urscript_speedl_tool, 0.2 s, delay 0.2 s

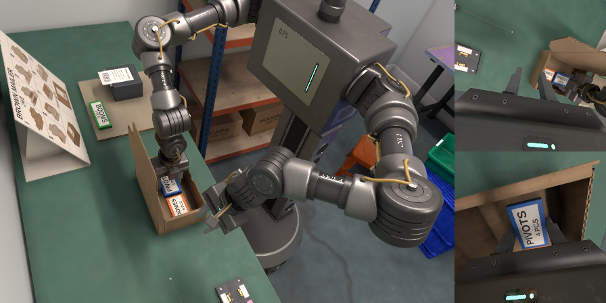R -40 955 647, 0 100 0, 90 0 43, 58. L 68 793 427, -40 92 5, -55 -28 78, 34. Camera 973, 12 76 64, 99 -16 0

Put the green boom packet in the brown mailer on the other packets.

speedl(in_tool([0.001, 0.001, -0.035, 0.00, 0.00, 0.00]), a=5) # right
rq_move(91) # right
speedl(in_tool([0.000, 0.000, 0.000, 0.00, 0.00, 0.00]), a=5) # left
rq_move(177) # left
